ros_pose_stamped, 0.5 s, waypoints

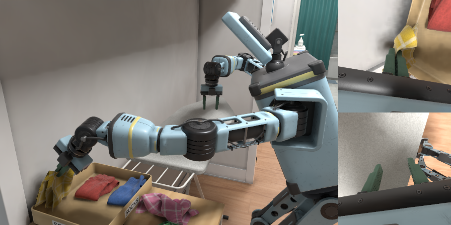R 391 -251 1011, 0 0 -100, -97 -26 0, 55. L 750 526 1000, 65 -1 -76, -75 11 -65, 3. Base. Camera 179 1155 1466, 29 -90 -33, -95 -30 -1
right_pose: {position: {x: 0.3909, y: -0.2507, z: 1.0113}, orientation: {x: -0.794, y: 0.609, z: 0.000, w: 0.002}}
right_gripper: {position: 0.0547}
left_pose: {position: {x: 0.7498, y: 0.5257, z: 1.0001}, orientation: {x: -0.623, y: 0.701, z: -0.236, w: 0.255}}
left_gripper: {position: 0.0027}
base: {forward: 0.0000, left: 0.0000, turn_left: 0.000}

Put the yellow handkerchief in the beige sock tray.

right_pose: {position: {x: 0.3907, y: -0.2506, z: 1.0114}, orientation: {x: -0.794, y: 0.609, z: 0.000, w: 0.002}}
left_pose: {position: {x: 0.6882, y: 0.5376, z: 0.9159}, orientation: {x: -0.632, y: 0.702, z: -0.229, w: 0.235}}
left_gripper: {position: 0.0000}
base: {forward: 0.0000, left: -0.0002, turn_left: 0.000}
